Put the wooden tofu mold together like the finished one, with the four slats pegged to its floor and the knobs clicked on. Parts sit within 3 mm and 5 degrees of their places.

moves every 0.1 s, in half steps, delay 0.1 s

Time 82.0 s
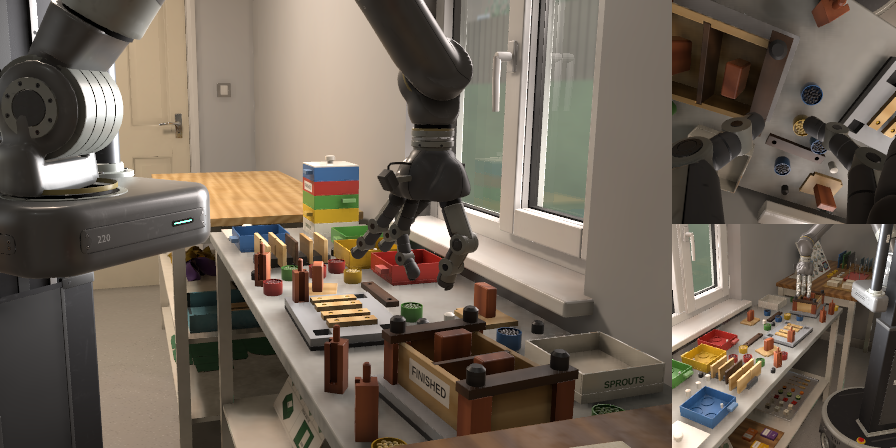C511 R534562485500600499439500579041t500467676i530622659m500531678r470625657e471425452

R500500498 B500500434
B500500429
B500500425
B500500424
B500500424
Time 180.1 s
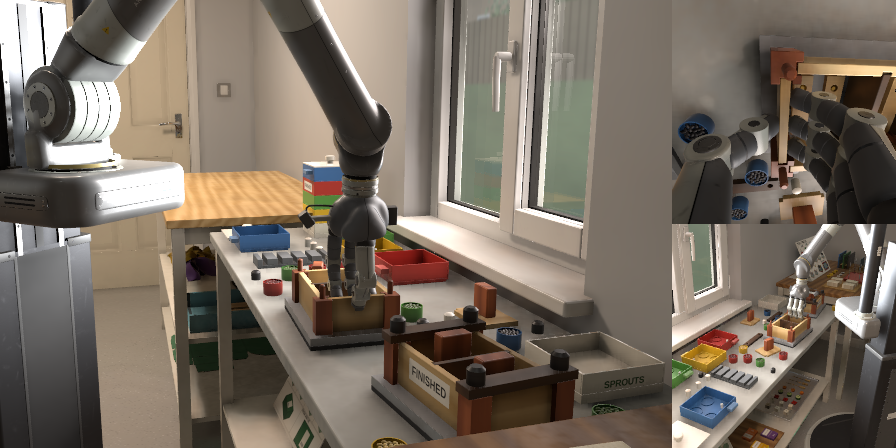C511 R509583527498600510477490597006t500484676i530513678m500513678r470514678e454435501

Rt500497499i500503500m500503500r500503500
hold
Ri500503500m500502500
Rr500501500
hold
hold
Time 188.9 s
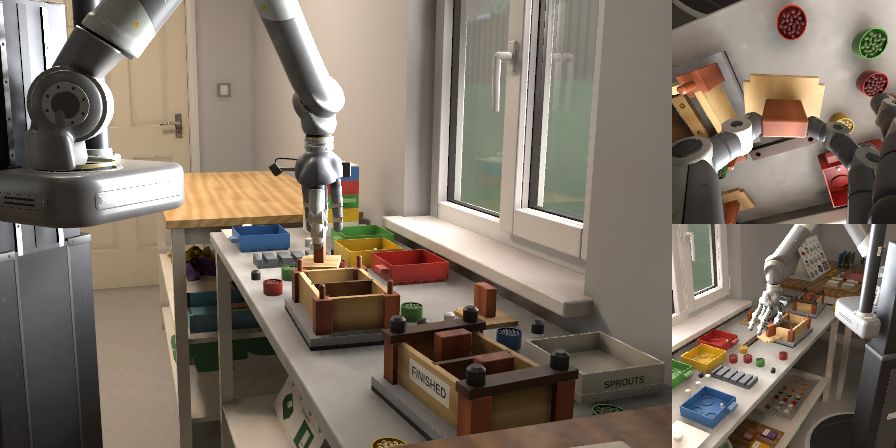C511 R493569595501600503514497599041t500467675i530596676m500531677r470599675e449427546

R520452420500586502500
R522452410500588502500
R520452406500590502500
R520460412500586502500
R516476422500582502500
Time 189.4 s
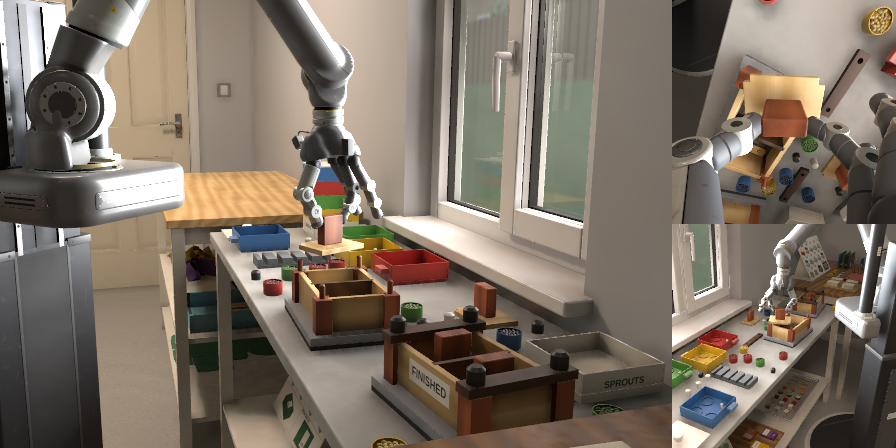C511 R498556573502600502583497556041t500467675i530595676m500531677r470598675e436418539

R512508440498562500500
R506546464498528500500
R504562484
R502552496
R498530500
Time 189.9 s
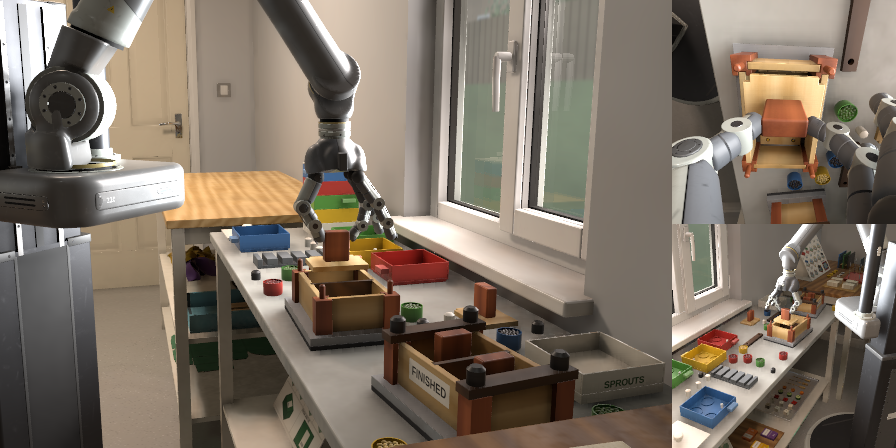C511 R501564561502600501597498523041t500467675i530595676m500531677r470598675e438419537

R498510500
hold
hold
hold
R500500500
R502504500500500502500
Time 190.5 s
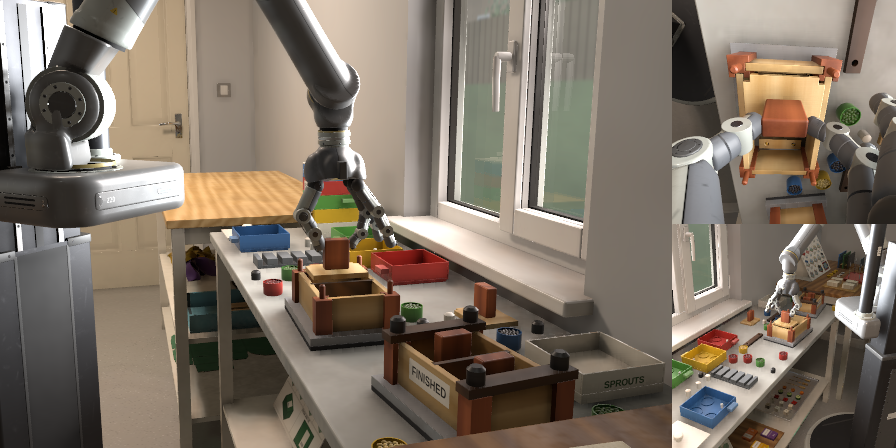C511 R500566561502600501597498524041t500467675i530595676m500531677r470598675e441420538

R502510500
R500518500
R500528500
R500536500
R500538500
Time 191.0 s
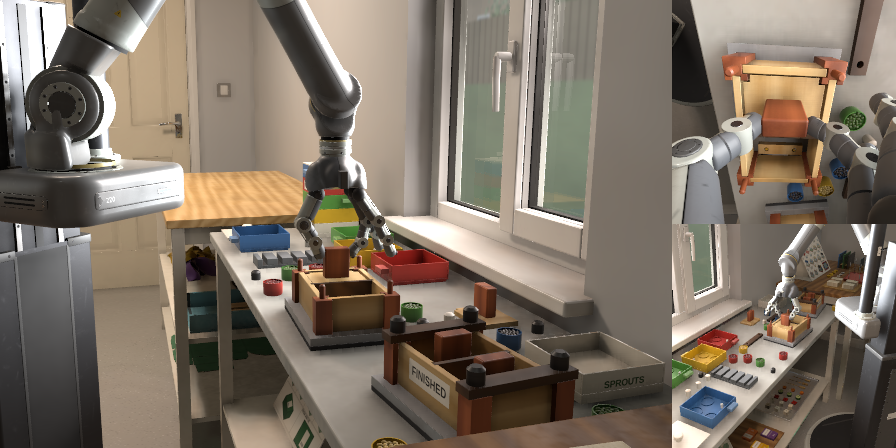C511 R500571561501600501597499524041t500467675i530595676m500531677r470598675e444422538

R500536500
R500530500
R500522500
R500510500
hold
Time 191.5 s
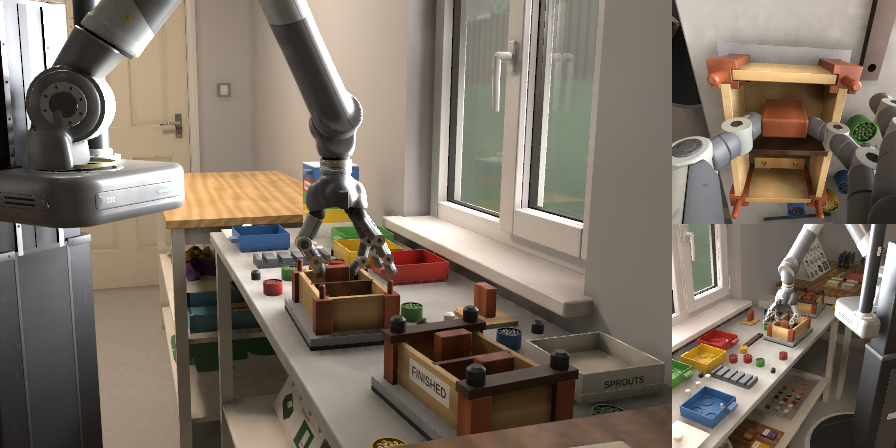C511 R501580562501600501597498524041t500467675i530595676m500531677r470598675e451427540

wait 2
Rt500514496m500477493
Rt500501500m500499500
Rt500499500m500501500
R498500500t500497500m500502500
Rt500497500m500503500
R500500500t500494500i500508496m500504500r500507496
Ri500517491m500504500r500515491
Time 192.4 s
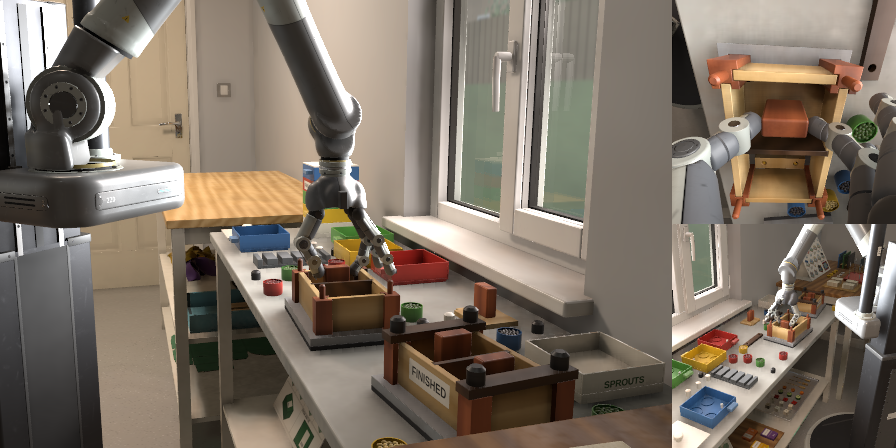C511 R500579561501600501597498524047t500464676i530595676m500535678r470598675e451427540

Ri500517490r500516490
R500496498i500516489r500515490
R500478500i500513490r500512491
R502456500i500511492r500509493
R518438500500506500500r500505495
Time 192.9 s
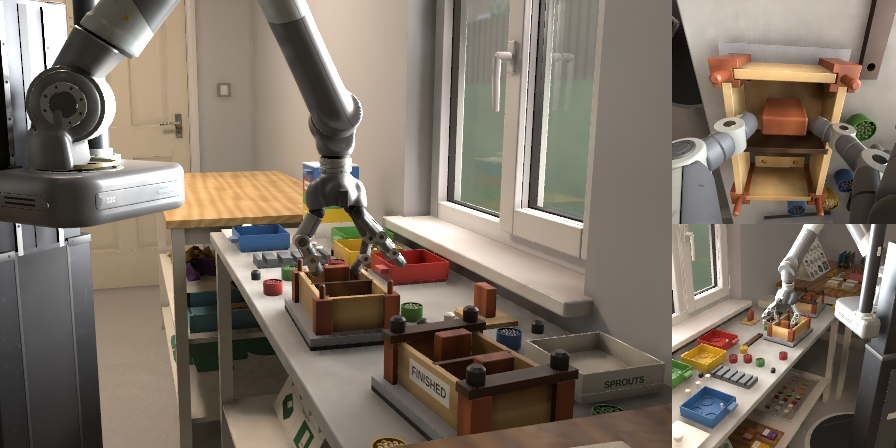C511 R501578561501600501597498524056t500459676i530617663m500538678r470619662e449426540

R542434498500514500500i500503497r500503497
R572464496500540500500
R598500497500566500500i500503497
R612522497500574500500i500505496
R618526495500572500500
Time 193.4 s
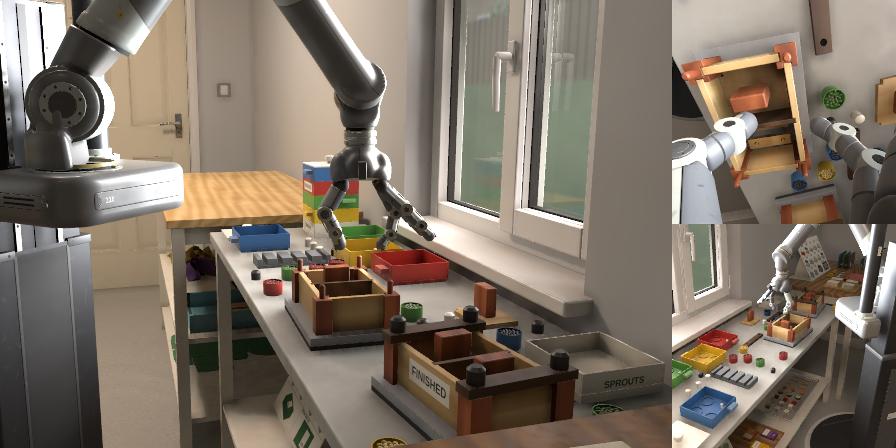C511 R515567561502600501600498494056t500459676i530621660m500539678r470624657e449426540

R618526495498570498500i500503497
R618526495498570498500
R618526495500570498500
R614526495500570496500
R606524495498564496500
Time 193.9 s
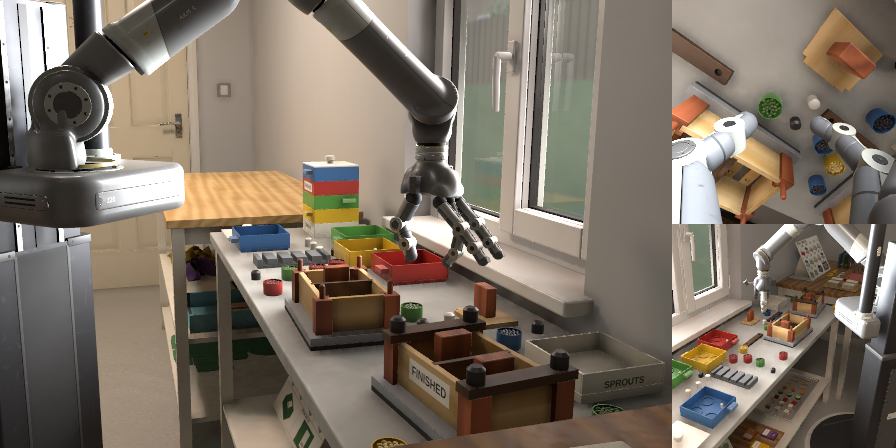C511 R548574560500600499574499432056t500459676i530625657m500539678r470624657e468446548

R596522496498558498500
R576518496500546498500
R552514496500532496500
R526506498500516496500
hold
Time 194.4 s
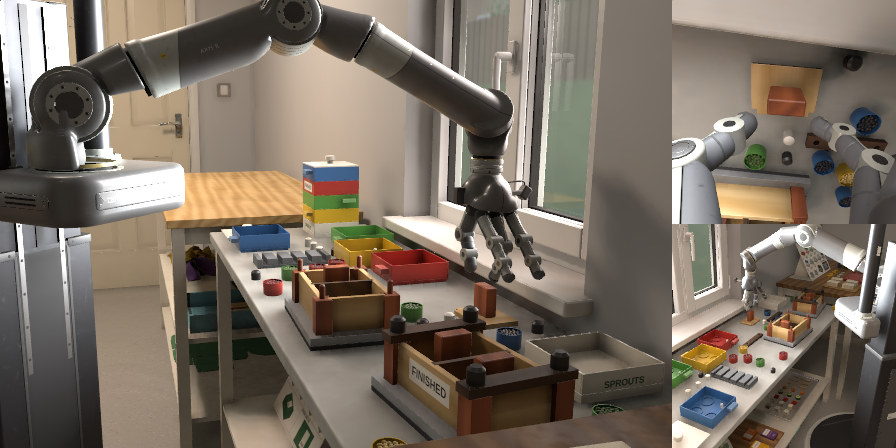C511 R571579558500600497533497406056t500459676i530625657m500539678r470624657e480470552

hold
hold
R500520498
R498540498500498500500
R498542498
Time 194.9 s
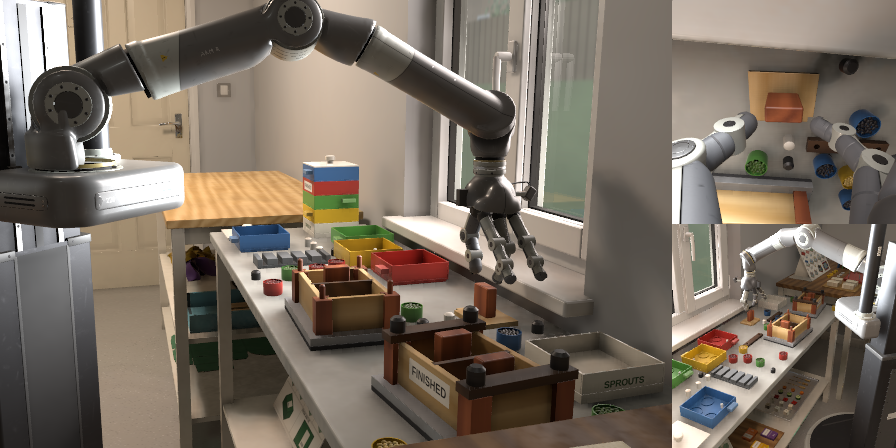C511 R572581558501600497531497405056t500459676i530625657m500539678r470624657e481471552

R500530498
R500516500
R500504500
hold
hold
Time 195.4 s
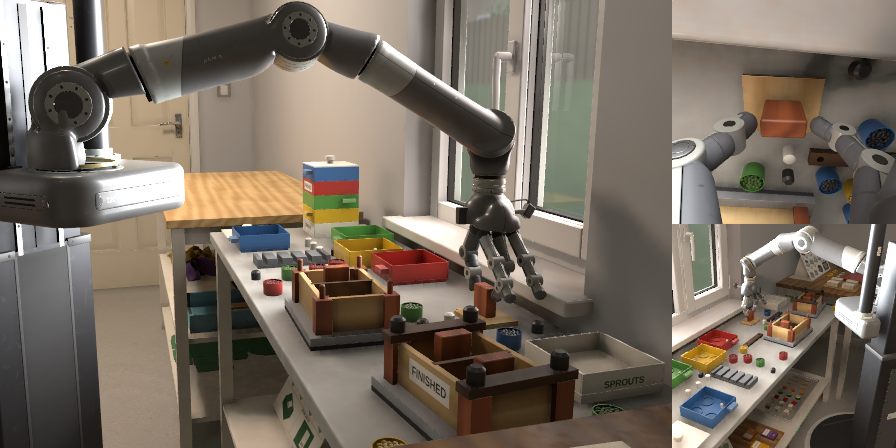C511 R572588558501600497532497405056t500459676i530625657m500539678r470624657e482475552

Rt500504500m500496500
hold
Rt500505500m500496500
Rt500504500m500496500
Rt500504500m500496500
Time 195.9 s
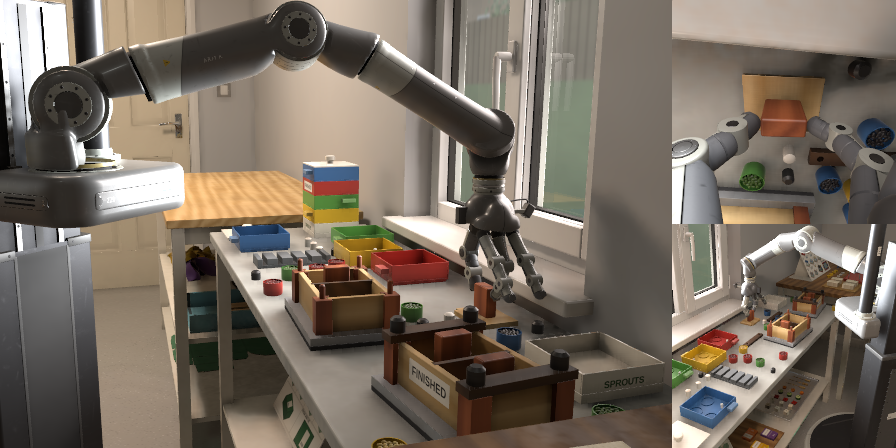C511 R571588558501600497532497405048t500463676i530625657m500535678r470624657e482475552

Rt500504500m500496500
Rt500504499i500499501m500493498r500499501
Rt500515496i500493506m500476493r500494505
Rt500525492m500462485r500493506
Rt500528490i500492506m500459482r500492506
Rt500529489i500492506m500459482r500492506
Ri500492506r500492506
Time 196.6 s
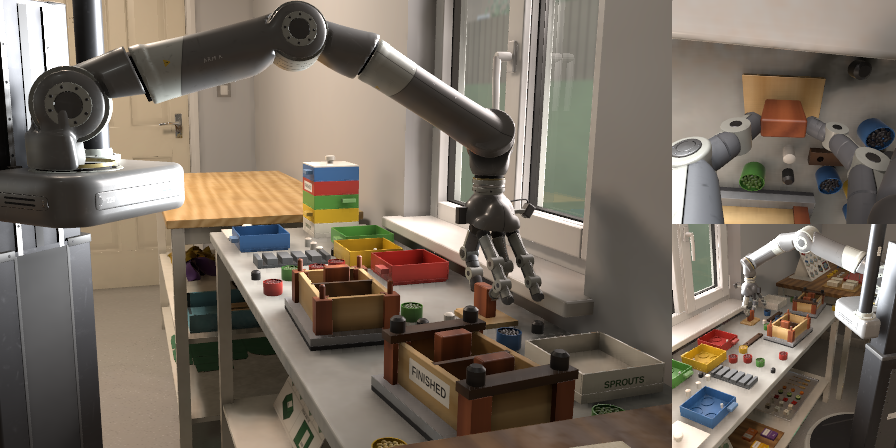C511 R571588558501600497532497405041t500466675i530618662m500531677r470618663e482475552

Ri500492505m500458482r500492505
Rt500528490i500492505r500492505
Ri500492505r500492505
R500496500i500492505r500492505
R498480500i500492505r500492504
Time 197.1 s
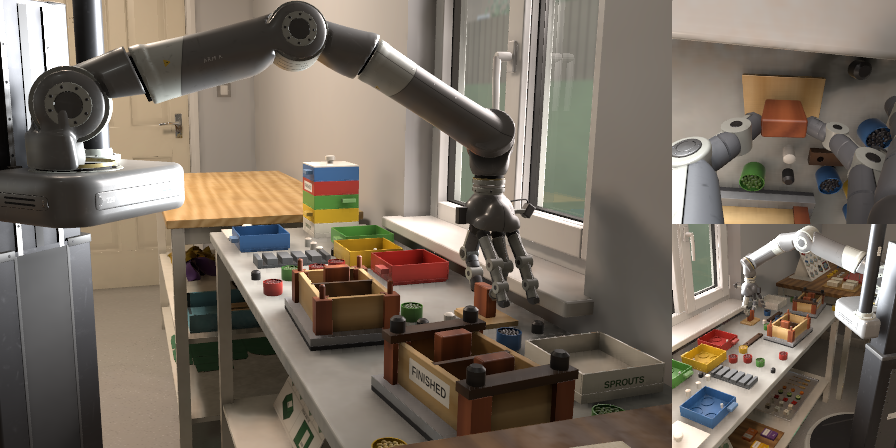C511 R571588558501600497532497405041t500467675i530606671m500531677r470606671e482475552

R496462498
R480442492500496500500i500496502r500495502
R462434488500486500500
R442440482500462500500
R426454476500440500500
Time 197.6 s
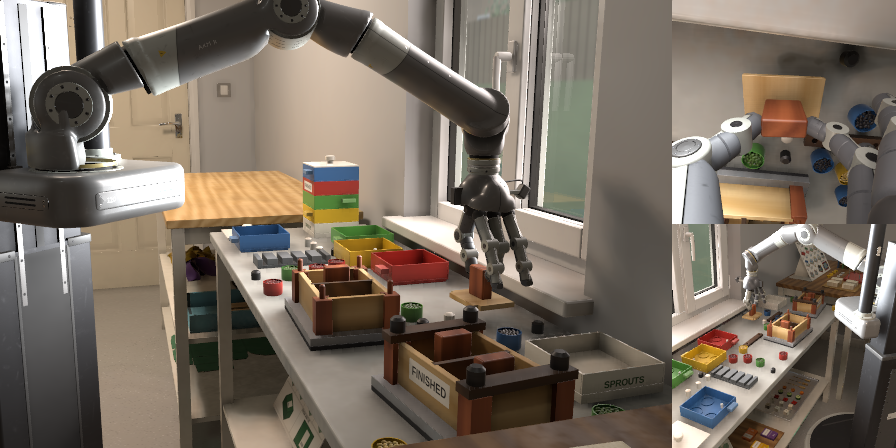C511 R567576557502600498536497407041t500467675i530597676m500531677r470596675e478463551

R416460472500434500500
R408460470500436502500i500499500r500498501
R404460470500436502500
R404462472500438502500
R402460471500438502500i500499500
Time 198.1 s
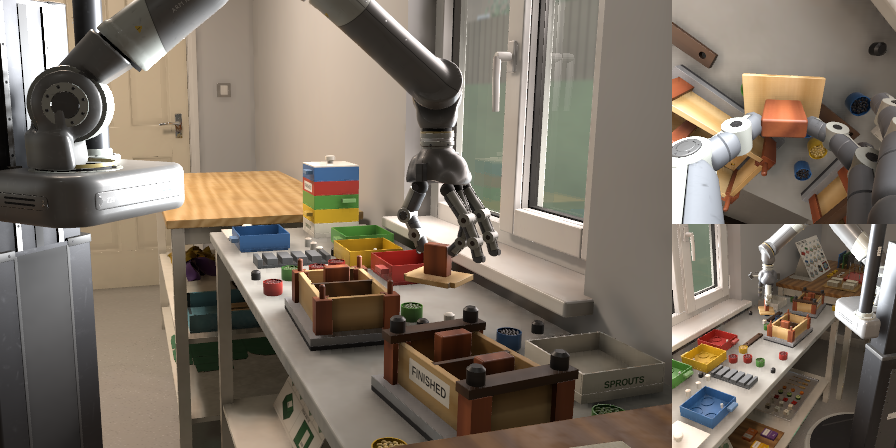C511 R544565549504600499582496443041t500467675i530596676m500531677r470595676e462437542

R402460471500438502500
R402460469500438502500
R404466472500438502500
R412484474500442502500
R424506478500450504500
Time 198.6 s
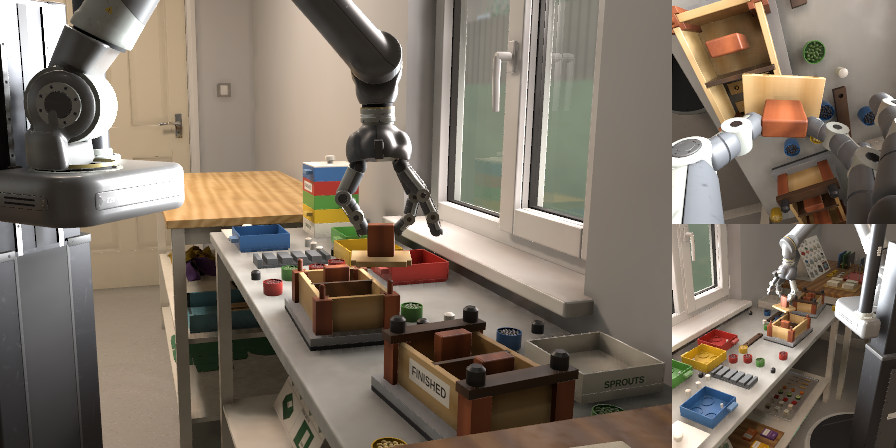C511 R517555542505600501600495500041t500467675i530595676m500531677r470594676e441420531

R454534486500470504500
R482556494
R496554498
R500536500
R500516500
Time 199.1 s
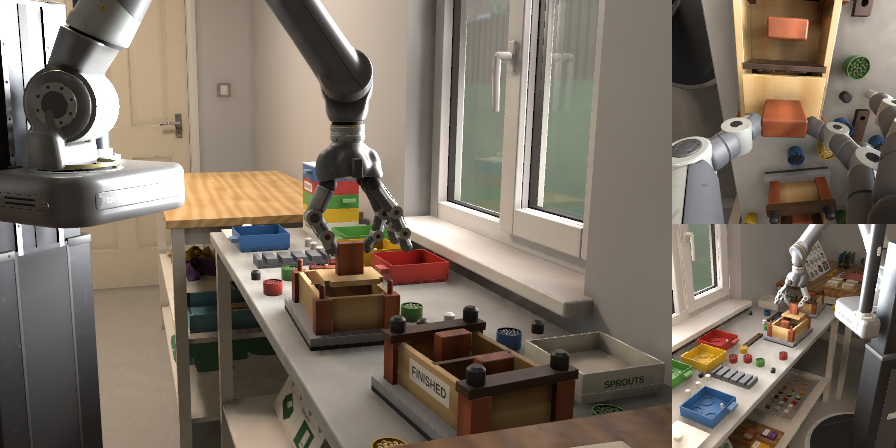C511 R506564539502600502597497524041t500467675i530595676m500531677r470594676e440420528

hold
hold
hold
R500500500500500502500
R500504500
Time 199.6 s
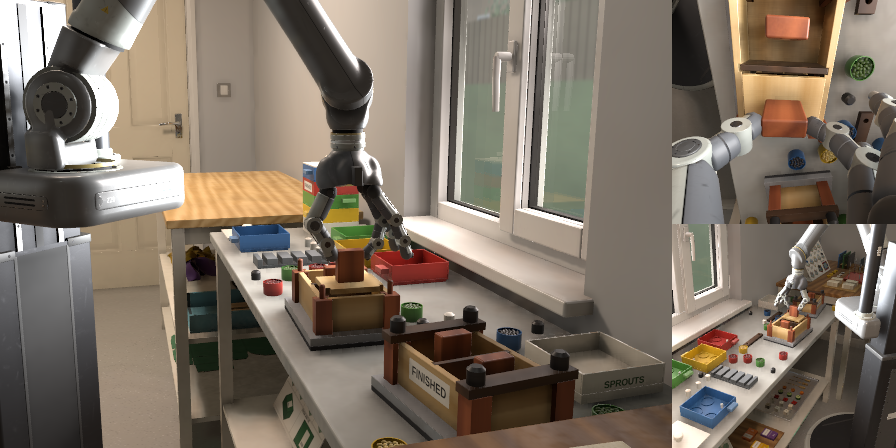C511 R506566539502600502597497524041t500467675i530595676m500531677r470594676e442421528

R500510500
R500518500
R500528500
R500536500
R500538500
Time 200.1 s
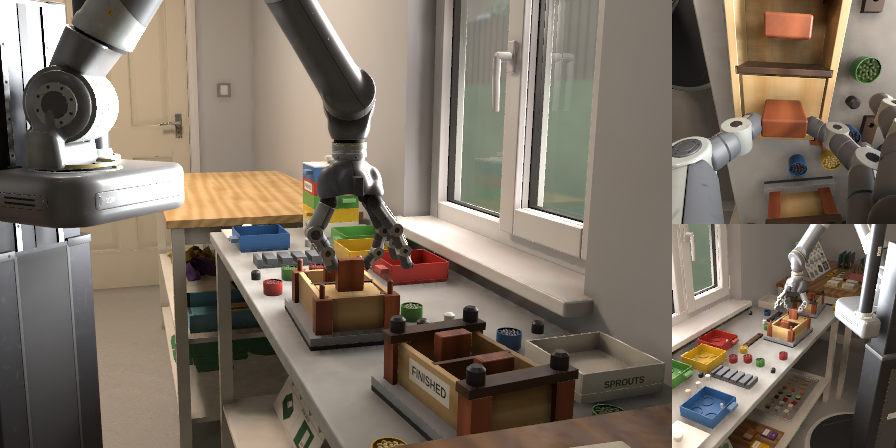C511 R506571539501600502597498524041t500467675i530595676m500531677r470594676e446423528

R500536500
R500530500
R500520500
R498510500
hold
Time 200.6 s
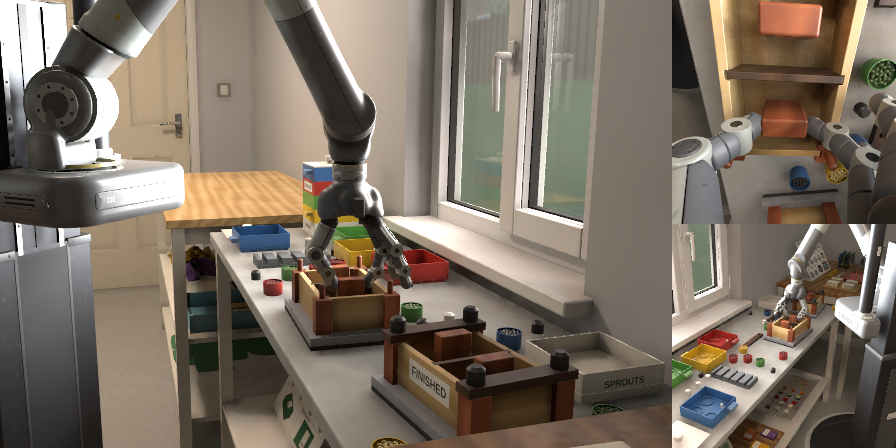C511 R506579539501600502597498524041t500467675i530595676m500531677r470594676e452427528

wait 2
Rt500515496m500477493
Rt500501500m500499500
Rt500499500m500501500
Rt500497500m500502500
Rt500496500m500502500
Rt500495500i500509496m500505500r500509496
Rt500495500i500519490r500519490
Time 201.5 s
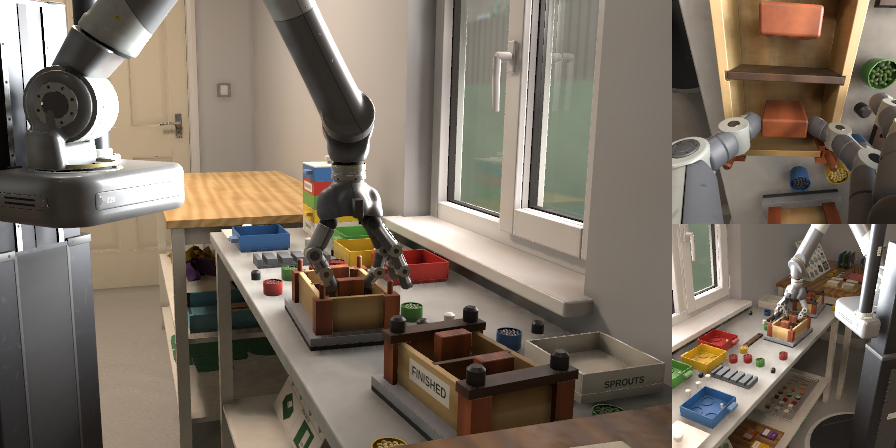C511 R506579539502600502597498524047t500464675i530595676m500534678r470594676e452427528

Ri500520488r500519489
Ri500516489r500515490
Ri500512490r500512491
Ri500509493r500510492
R500500500
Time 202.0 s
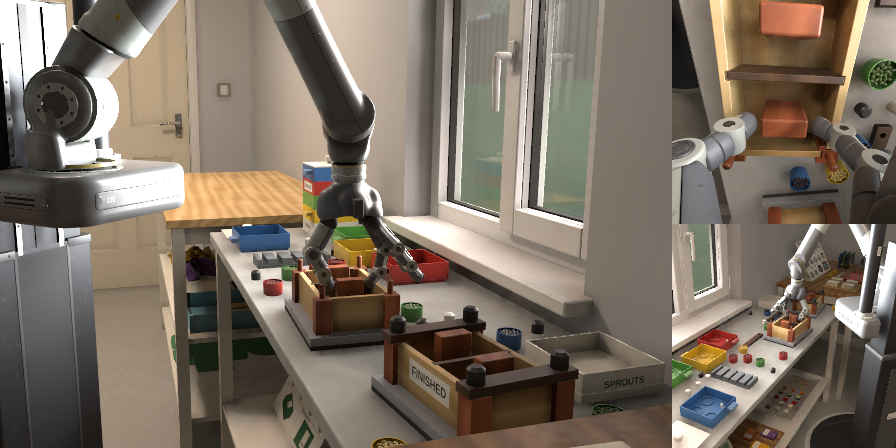C511 R506579539502600502597498524056t500459675i530619662m500539678r470618663e452427528

R500490500r500503497
R500472500
R500460500r500501498
R500460500i500500499r500504496
R500472500
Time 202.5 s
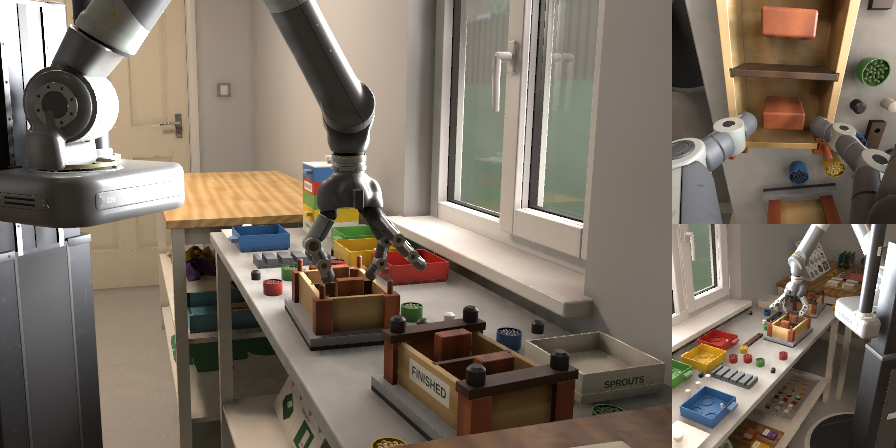C511 R506574539502600502597498524056t500459675i530624657m500539678r470621660e448425528

R500486500i500502498r500505496
Ri500503497r500505496
Ri500503497r500503497
Ri500505496
Rt500521501i500496503m500518501r500494506
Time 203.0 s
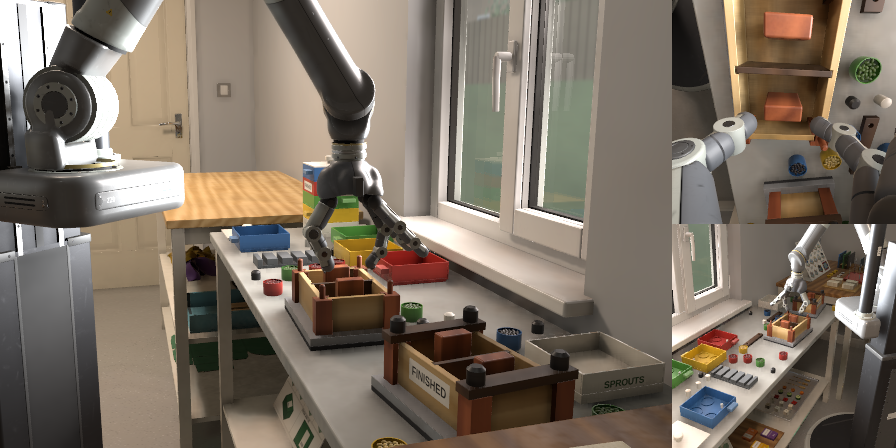C511 R506570539502600502597498524056t500459675i530621661m500539678r470624657e446423528

Rt500529495i500487510m500518500r500487511
Rt500530493i500490507m500514500
Rt500530490i500490507r500480513
Rt500524491r500484510
Rr500487507
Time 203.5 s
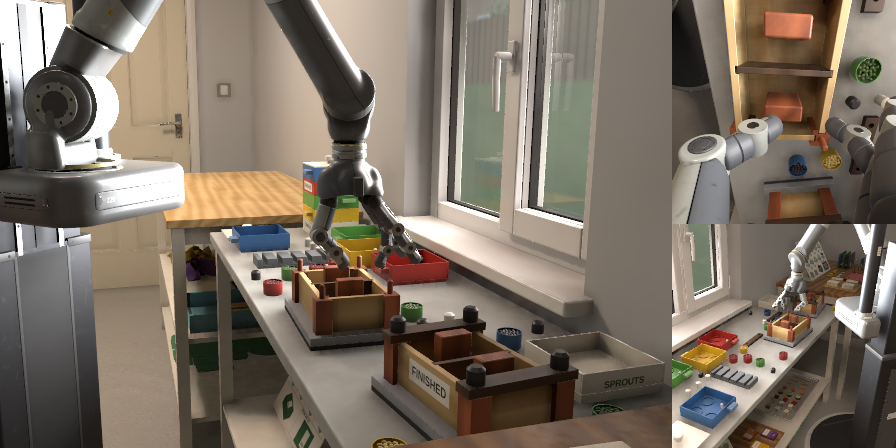C511 R506570539502600502597498524042t500490670i530606671m500556678r470608670e446423528

Rt500509496i500498501r500493503
Rr500495501
Ri500497501r500495502
Ri500495502r500493502
Ri500494503r500492502
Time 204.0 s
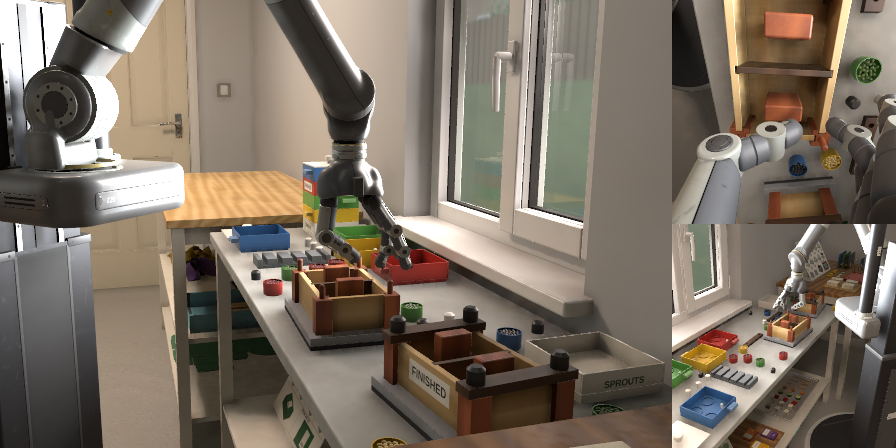C511 R506570539502600502597498524026t500506664i530602674m500556678r470593677e446423528

Ri500492503
Ri500492503r500493501
R500490502i500494502r500493501
R500470504i500493502r500493501
R504460522i500493501r500493500
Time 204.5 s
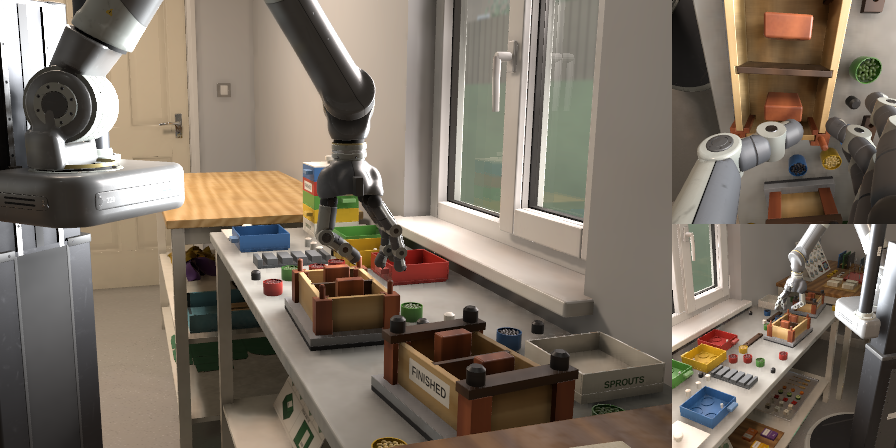C511 R506570539502600502597498524026t500507664i530591678m500556678r470581680e445422528

R510464554500498496500i500493501r500493500
R516482582500498494500i500493501r500493500
R519500598500498494500i500492501r500492500
R519514602500498494500i500492501r500492499
R519516604502496494500i500492500r500493499
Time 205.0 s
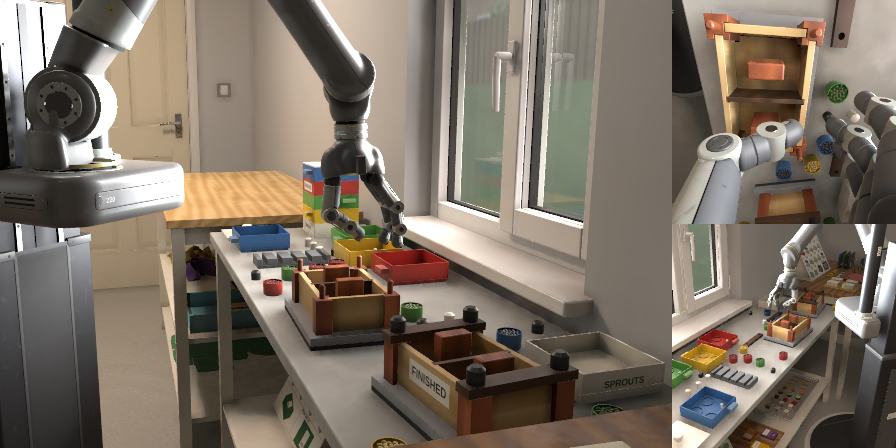C511 R509563555505600502597495525026t500507664i530579680m500556678r470570680e442421535

R519518602502496492500i500493500r500493499
R521522600502498492500i500493500r500493498
R520536594502498492500i500493499
R516556586502498494500i500493499r500497499
R510574568502498494500i500493499
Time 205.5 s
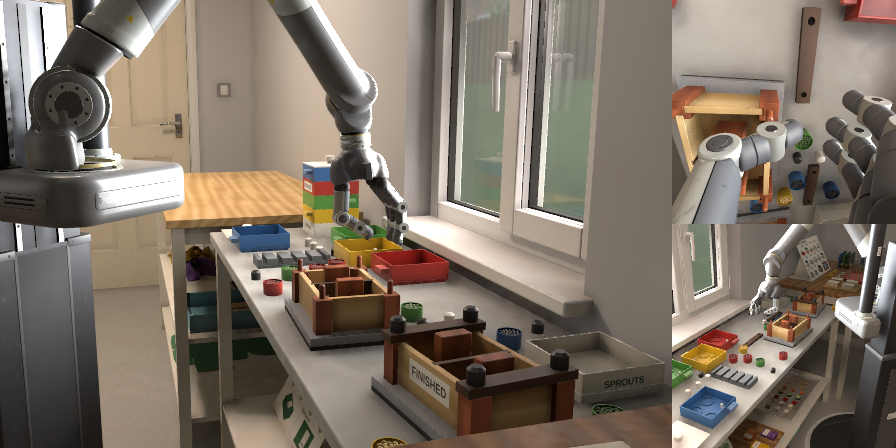C511 R515570583511599503596489527026t500507664i530567680m500556678r470558678e449428549

R506588544i500493499
R502582522i500494499
R500564508i500496499
R500536500
R498514498
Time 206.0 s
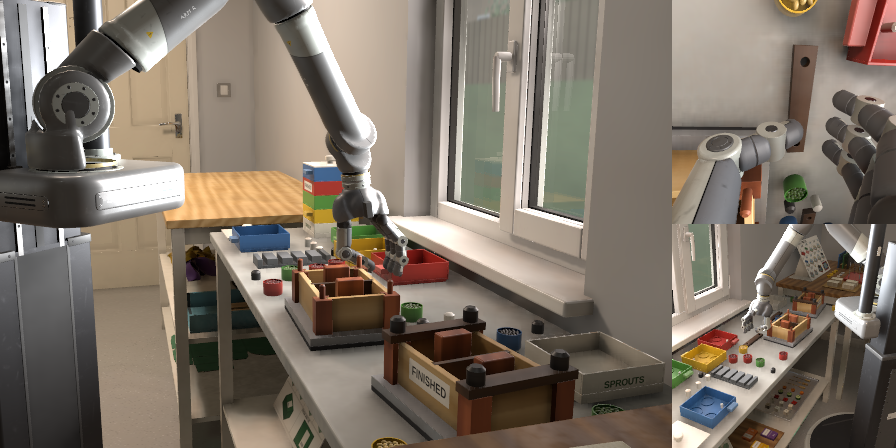C511 R517590594513599504595487528026t500507664i530557679m500556678r470557678e459441561

hold
R500500498
hold
R500506500
R500516500
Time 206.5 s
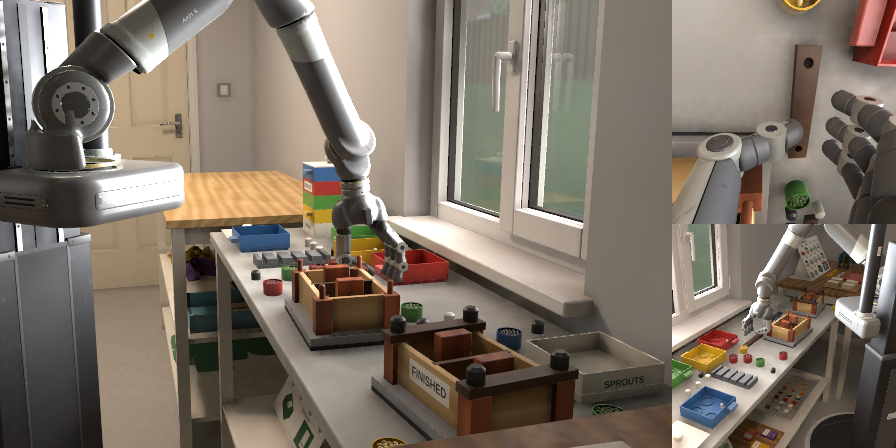C511 R517592594513599504595486528026t500507664i530557678m500556678r470557678e460442562

R500526498
R500532498
R500530500
R500524500
R500514498
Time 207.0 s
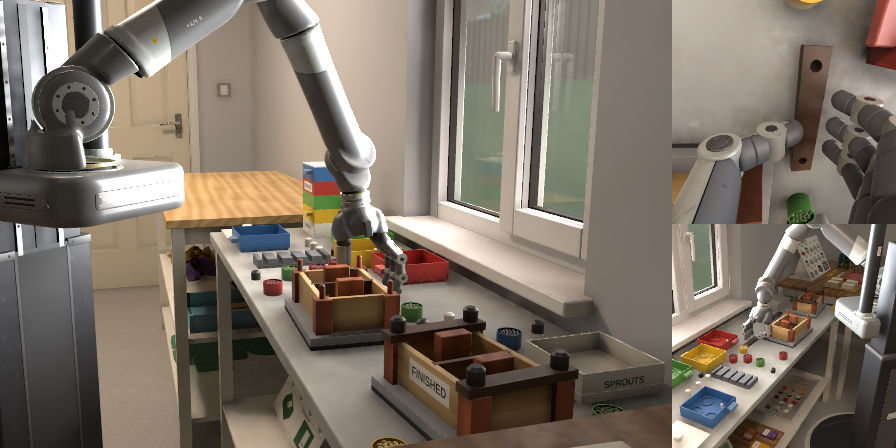C511 R517599594513599504595486528026t500507664i530557678m500556678r470557678e463446564

R500506498
R500500500
hold
hold
Ri500486500m500487500r500487500
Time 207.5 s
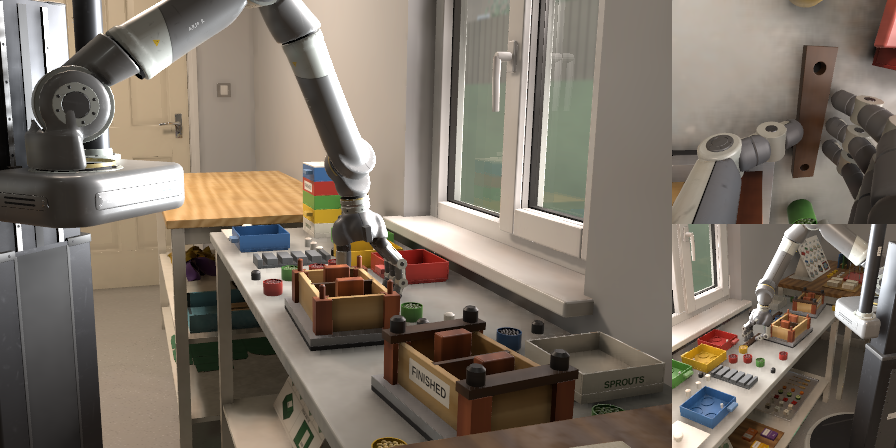C511 R517601594513599504595486528026t500507664i530557678m500556678r470557678e464448564

hold
Ri500487500m500487500r500488500
Rt500500502i500487499m500487499r500488500
Rt500499503i500486498m500486498r500487499
R498504498500500500500t500500503m500487498r500488499
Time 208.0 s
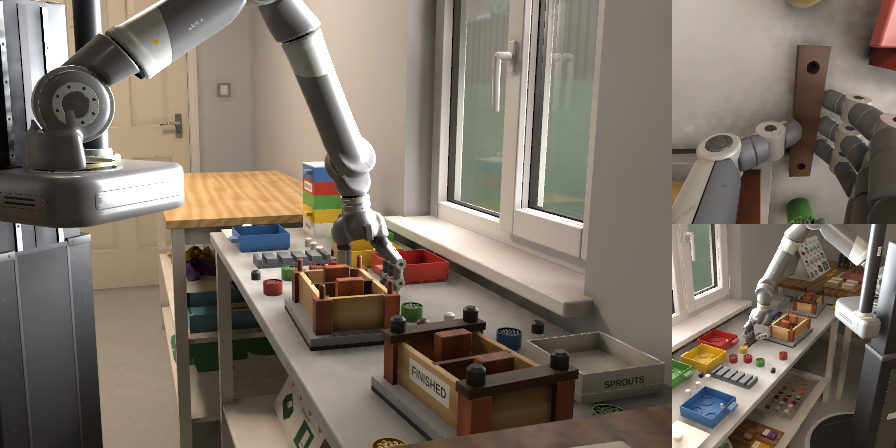C511 R517600594514599504595485528017t500505665i530545679m500545679r470546678e464447564

R496508498t500501503
Rt500502502r500492499
Rt500504501
hold
hold
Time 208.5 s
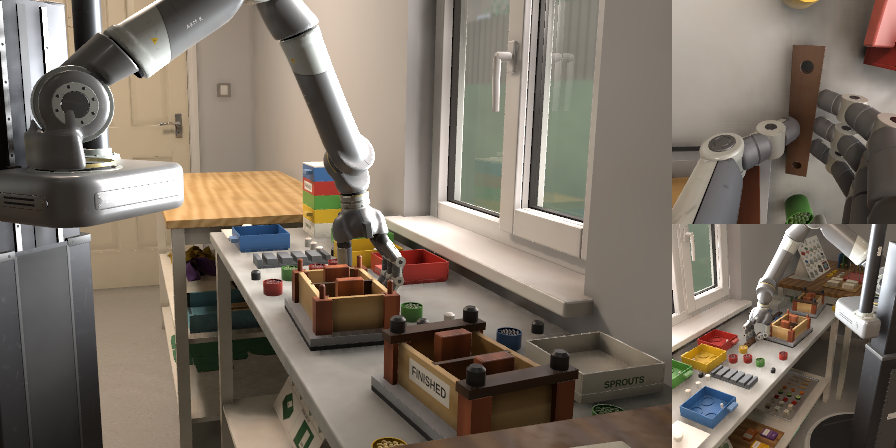C511 R517599594515599505595484528014t500504669i530541678m500541678r470541678e463447564

hold
R496504498
R496488498
R496460498t500504498
R498430498t500505496i500496499m500496499r500497500
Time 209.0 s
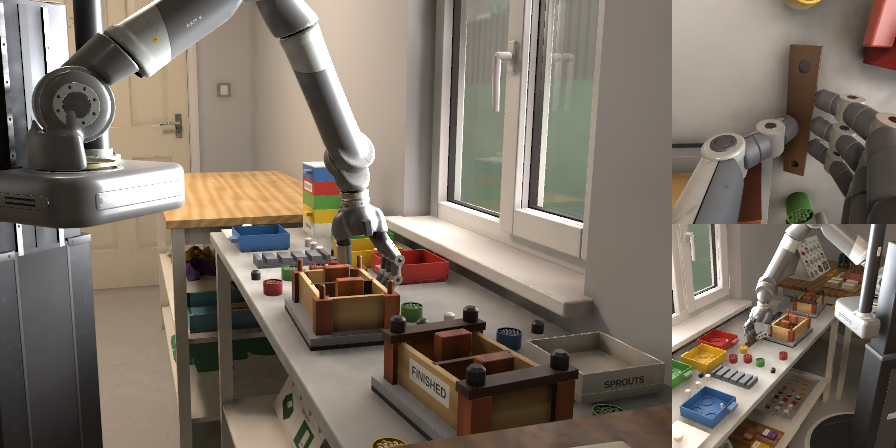C511 R517597594514599504595485528013t500502672i530538677m500538677r470539678e462446564

R496406500
R490398502500496502500t500505495i500498500m500496499r500497500
R472414502496480506500m500494499r500494499
R456438498494460512500m500493499r500493499
R448462492492446516500
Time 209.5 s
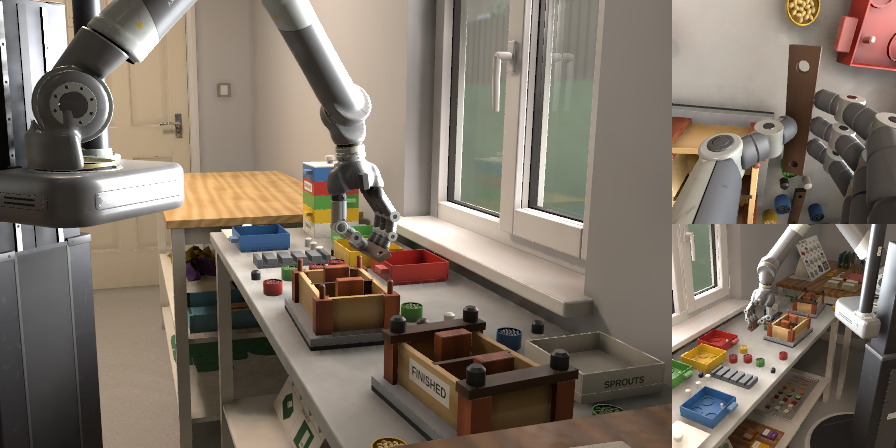C511 R512573594511599504592488538013t500501670i530538677m500537677r470538678e451431556

R448474484490436516500
R450480476488434516500e490488482
R454482470486434514500e488490488
R460484464484432512500
R470486456482432510500
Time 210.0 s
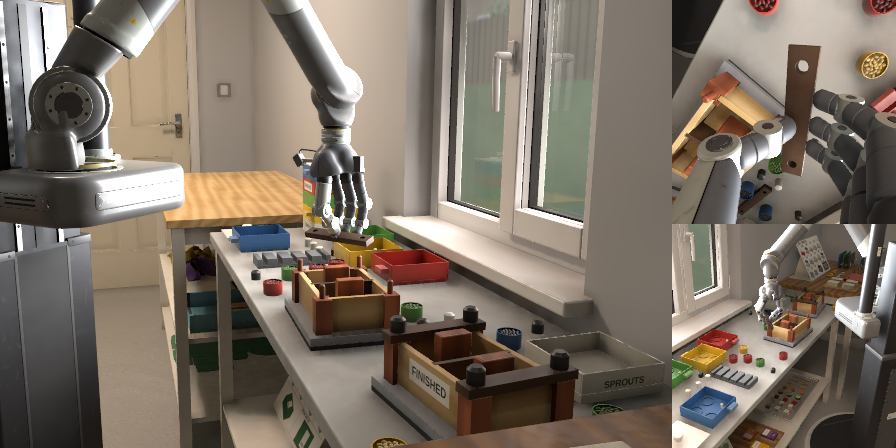C511 R499566588498600496554505584013t500500671i530537677m500536677r470536678e447426548

R484488454480434508500
R496490454480434506500
R510490456480434504500
R518494460480438500500
R512510474486456498500
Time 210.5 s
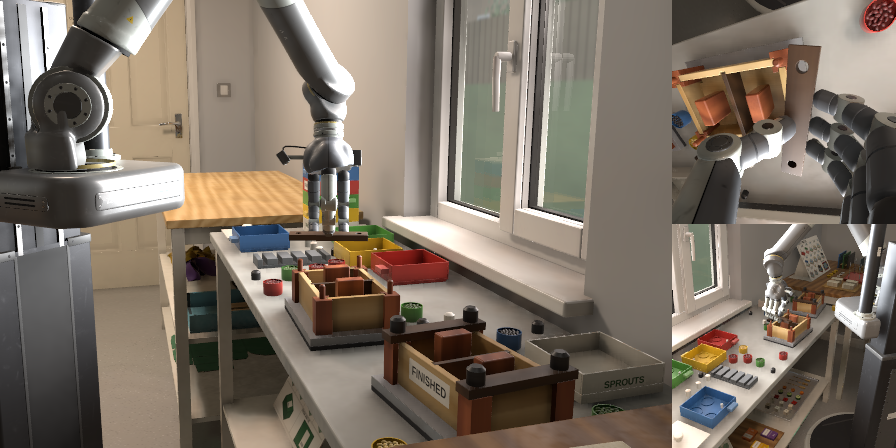C511 R498563575502597477494523597013t500500671i530537677m500536677r470536678e445424547

R500524488492474498500
R496532496496488498500
R496530498498496500500
R498518498
R500506500
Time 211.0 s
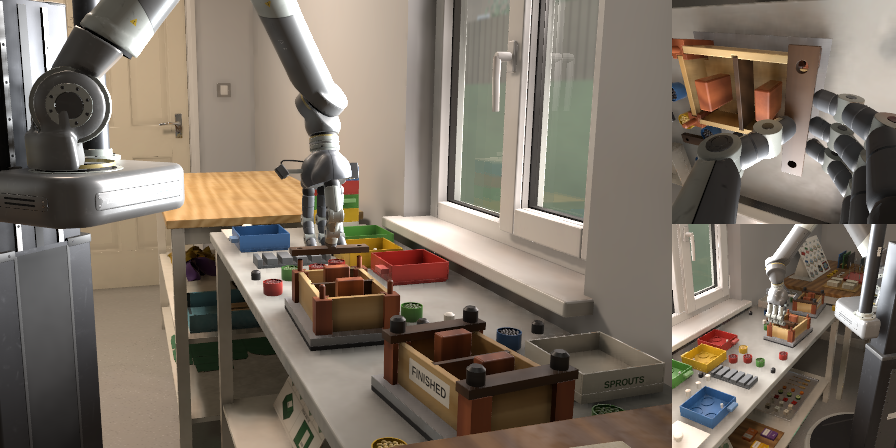C511 R498570572507596472477528593013t500500671i530537677m500536677r470536678e447426549

hold
hold
R502502496500500498500
R502502492
R500502494500500498500
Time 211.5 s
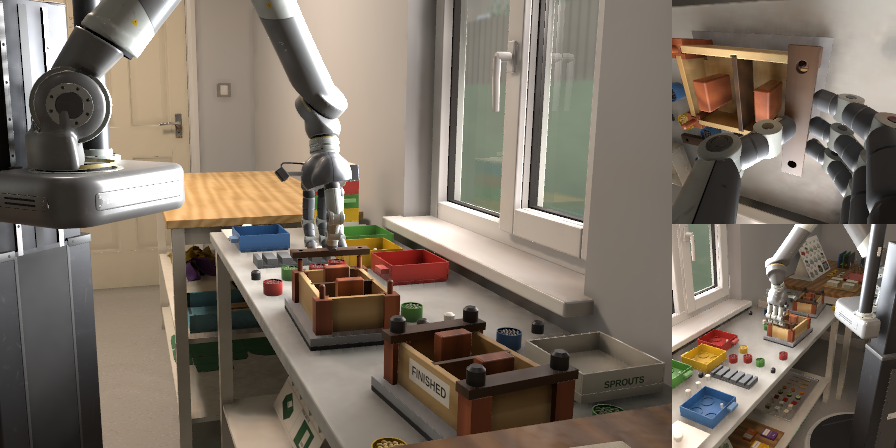C511 R498570572508596472477529593013t500500671i530537677m500536677r470536678e447426550

hold
hold
hold
R500500500500502502500
hold
R500502502500502504500
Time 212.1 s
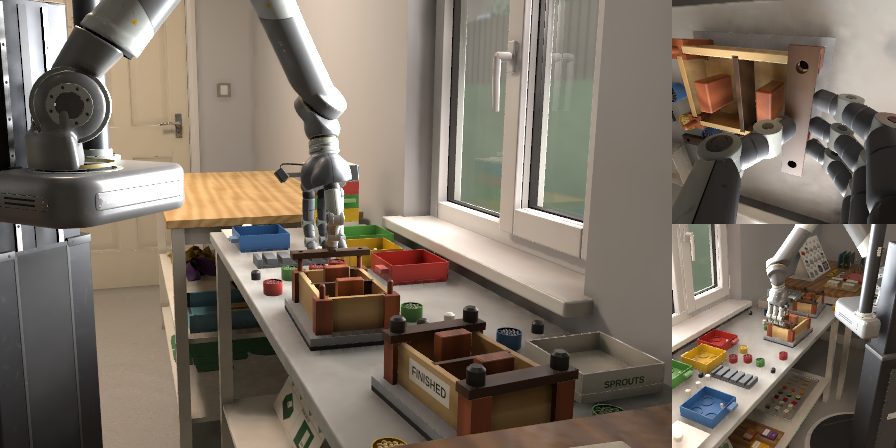C511 R498570571508596472478529593013t500500671i530537677m500536677r470536678e448426549

R500506502
R500508500
R500508498
R500510500
R500510500
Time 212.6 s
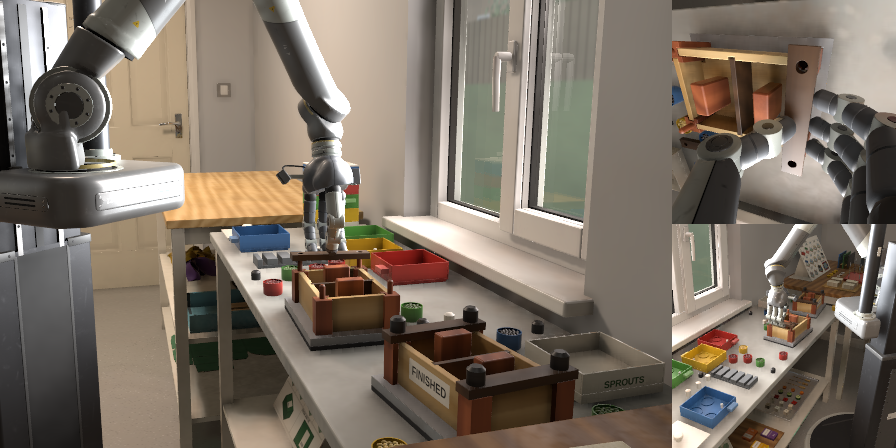C511 R498572571506596472478528593013t500500671i530537677m500536677r470536678e449428550

R500510500
R498508500
R500508500
R500510500
R500510500
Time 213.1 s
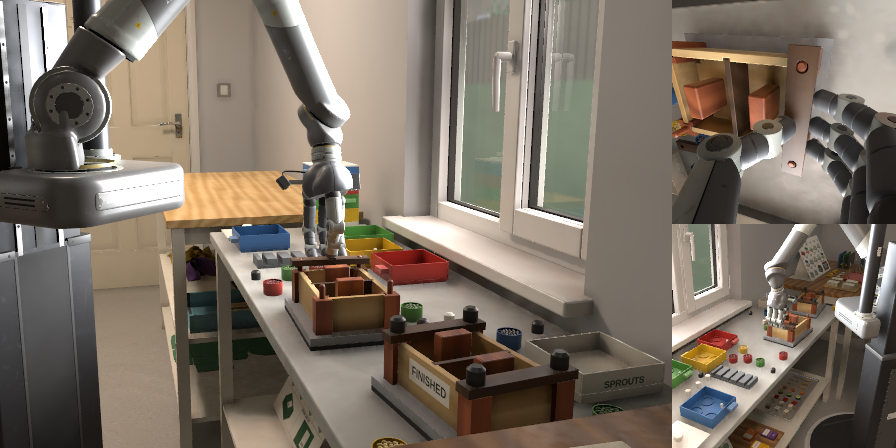C511 R498575571506596472478528593013t500500671i530537677m500536677r470536678e451429551

R500508500t500506496i500497500
R500506500t500505496i500494499
Ri500492499
Rt500505495i500492498
Rt500505495m500495499
